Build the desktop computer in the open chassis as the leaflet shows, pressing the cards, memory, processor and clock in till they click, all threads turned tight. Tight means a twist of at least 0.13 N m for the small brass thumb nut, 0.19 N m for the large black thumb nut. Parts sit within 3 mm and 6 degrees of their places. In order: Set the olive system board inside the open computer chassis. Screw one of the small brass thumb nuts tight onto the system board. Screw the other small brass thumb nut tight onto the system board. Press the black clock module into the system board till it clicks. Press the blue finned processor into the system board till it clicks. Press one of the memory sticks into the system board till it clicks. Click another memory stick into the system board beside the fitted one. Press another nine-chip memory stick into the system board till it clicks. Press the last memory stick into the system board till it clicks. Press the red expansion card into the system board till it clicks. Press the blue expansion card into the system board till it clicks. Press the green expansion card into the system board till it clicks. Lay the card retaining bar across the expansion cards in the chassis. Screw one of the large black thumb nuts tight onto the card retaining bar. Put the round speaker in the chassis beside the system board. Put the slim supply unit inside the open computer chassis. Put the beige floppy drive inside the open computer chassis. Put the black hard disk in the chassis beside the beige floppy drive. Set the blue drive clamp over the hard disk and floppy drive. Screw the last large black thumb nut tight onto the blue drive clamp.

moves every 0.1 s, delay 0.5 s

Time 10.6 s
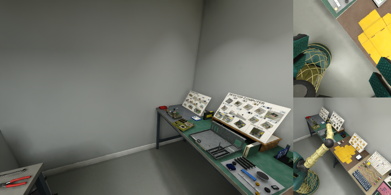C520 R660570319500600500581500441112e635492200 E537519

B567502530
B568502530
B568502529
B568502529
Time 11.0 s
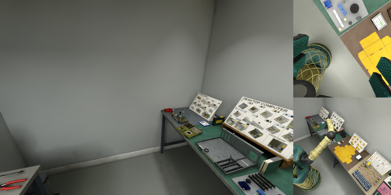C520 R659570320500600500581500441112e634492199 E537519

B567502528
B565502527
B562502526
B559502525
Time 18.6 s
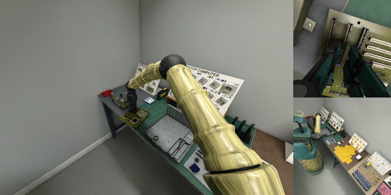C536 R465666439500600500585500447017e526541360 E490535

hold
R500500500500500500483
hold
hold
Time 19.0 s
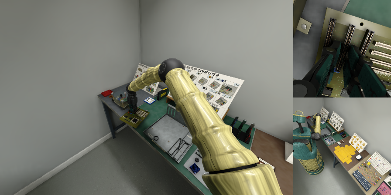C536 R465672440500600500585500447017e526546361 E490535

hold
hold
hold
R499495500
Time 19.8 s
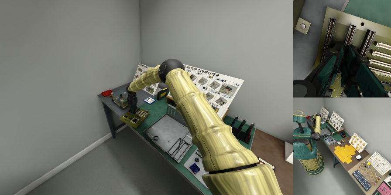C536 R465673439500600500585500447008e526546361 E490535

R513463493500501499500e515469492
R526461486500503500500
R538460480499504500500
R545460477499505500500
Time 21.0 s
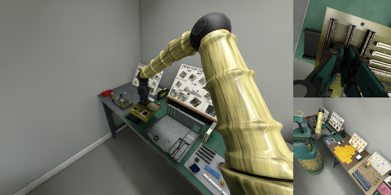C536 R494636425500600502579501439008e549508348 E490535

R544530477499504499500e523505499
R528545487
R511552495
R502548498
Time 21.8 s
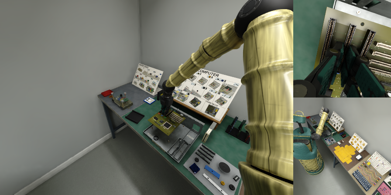C536 R534648404500600501571501430008e575496337 E490535

R499501500499500500500e500502501
Re500501500
hold
hold
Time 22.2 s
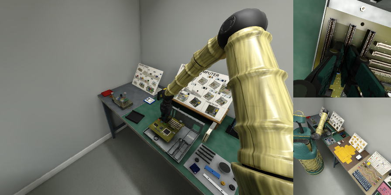C536 R535663404500600501571500430008e571506345 E490535

hold
R502500502
R504502504
R507505507499501500500
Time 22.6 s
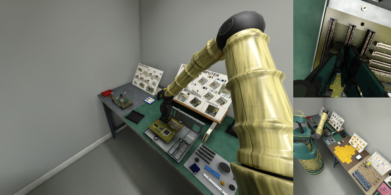C536 R535664404500600500571500430008e571507346 E490535

R509506508
R509506508
R507506506
R504505503
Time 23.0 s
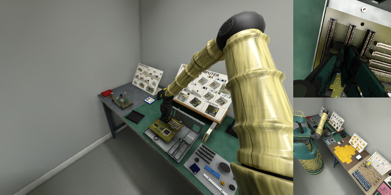C536 R536665405500600500571500430008e572507346 E490535

R501505501
R500505500
R499506499
R500506499
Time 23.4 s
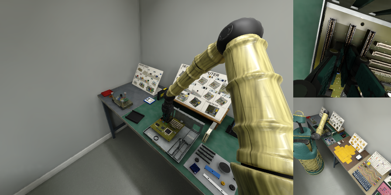C536 R539668408500600500571500429008e574511348 E490535

R499504500
R499501500
hold
hold
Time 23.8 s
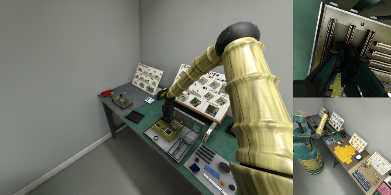C536 R540671409500600500571500429008e574513349 E490535

hold
R500500500500500501510
R500500499500500500508
hold
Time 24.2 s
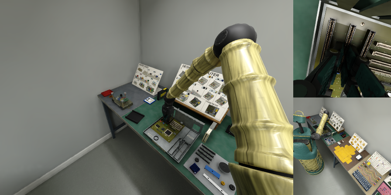C536 R540672409500600500571500430008e573515350 E490535

hold
hold
hold
R500498500
R500494500e506498498
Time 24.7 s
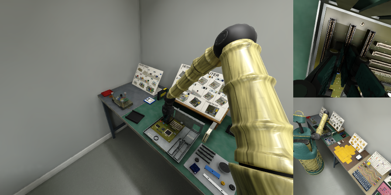C536 R540672409500600500571500430008e573515350 E490535

R499488500
R500479500
R500473499
R499476499
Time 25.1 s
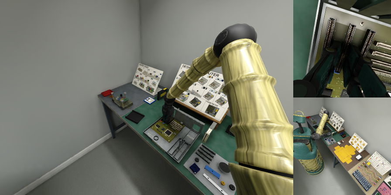C536 R540673409500600500571500429017e573515350 E490535

R499484499
R500492500
hold
hold
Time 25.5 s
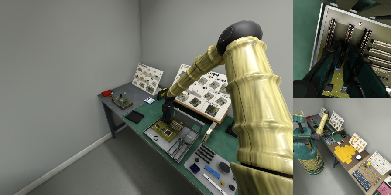C536 R540668409500600500571500429017e575512348 E490535

R499500500
hold
hold
R500496500
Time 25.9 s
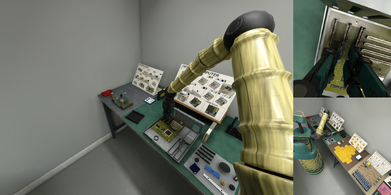C536 R540660409500600500571500429017e577507345 E490535

R500490499
R500481499
R500472499e510485487
R501462497500498500500e514480481
R504455494500495500539e516476476
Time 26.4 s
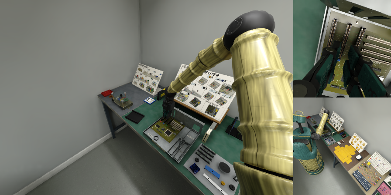C536 R540660409500600500571500429017e577507345 E490535

R508456485500489500500e523475471
R512462477500483500500e529478470
R514473475500481500500e530485473
R513483478499483499500e526491479
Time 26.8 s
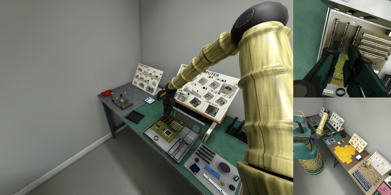C536 R540650409500600500571500430017e579503341 E490535

R509492485499488499500e518496487
R505496492500492500500
R502499495
hold
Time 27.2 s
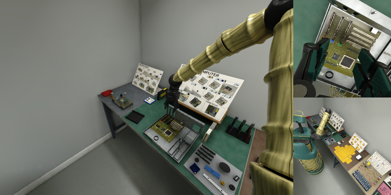C536 R544633402500600501583501445056e589492329 E490535

hold
hold
B497500498
B489500493
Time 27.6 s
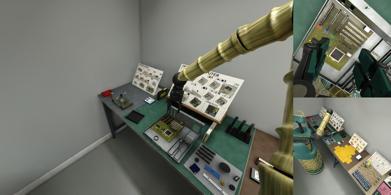C536 R548629396500600500591500459056e597489323 E490535

B478500487
R500497496500500500500 B467501480
R501497496 B457501473
B448501469
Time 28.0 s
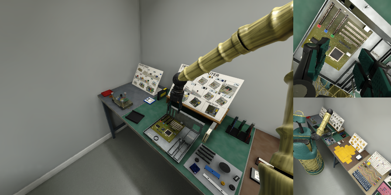C536 R548629396500600500591500459056e598489322 E490535

B441502465
B437502461
B435502461
R499499499 B435502461
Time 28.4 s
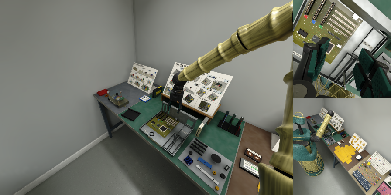C536 R548629395500600500591500459056e596489325 E490535

B437502461
B442502465
B449502469
B458501475
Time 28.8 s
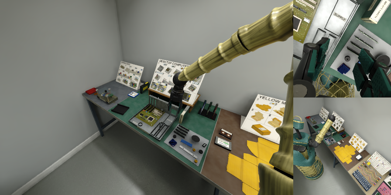C536 R548629396500600500591500459056e595489327 E490535

B469501482
R497501503 B480501488
hold
hold
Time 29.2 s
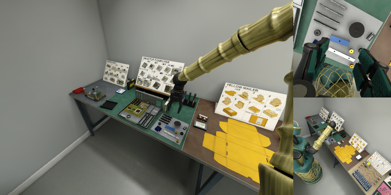C536 R548629396500600500591500459056e596490327 E490535

hold
hold
hold
R499503496500498500500 B500500500
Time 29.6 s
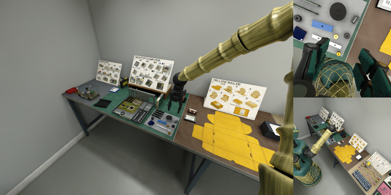C536 R548629396500600500591500459056e597489324 E490535

R497510494500496500500
R495519488500493500500
R494526481500490500500
R492534474500486500500e496509511
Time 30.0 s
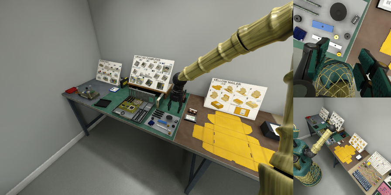C536 R548629396500600500591500459056e597489323 E490535

R491539472500484500500e494511514
R492537474500485500500e490511515
R493530479500487500500e489508513
R494520485500491500500e492506509
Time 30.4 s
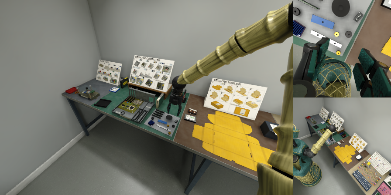C536 R547635392500600500594500467056e597490324 E490535

R496511490501495500500
R499505495
hold
hold
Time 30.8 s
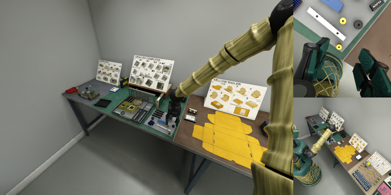C536 R544651380500600500599500489056e593495330 E490535

R500504500499500500474
R499510501
R499518502
R499524502500499500500
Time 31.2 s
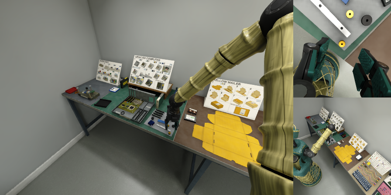C536 R543655377500600501600500495056e590496332 E490535

R499525501e495517516
R500521501e497515514
R500517501500500501500e494511511
R500515500
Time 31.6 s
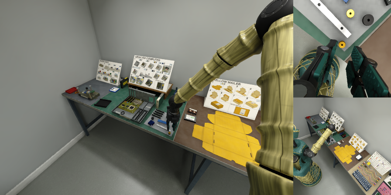C536 R542658377500600500600500495030e589497334 E490535

R499512500500500500500
R499509499
R500504500
hold
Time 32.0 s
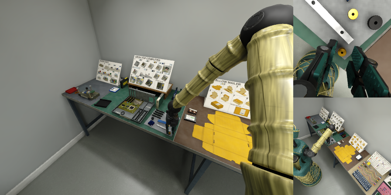C536 R542669378500600500600500496030e586504340 E490535

hold
R500500499500500500481
hold
hold
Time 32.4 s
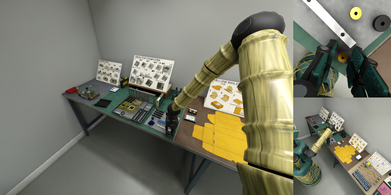C536 R542674378500600499600500496030e583508344 E490535

hold
hold
R499500500500500500496
hold
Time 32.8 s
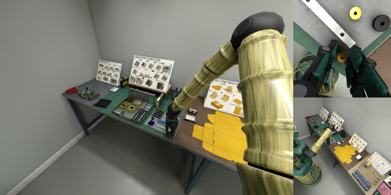C536 R543674378500600499600500496018e583508344 E490535

hold
R499495500
R500489500
R500479500
R499470500500499500490e517485483
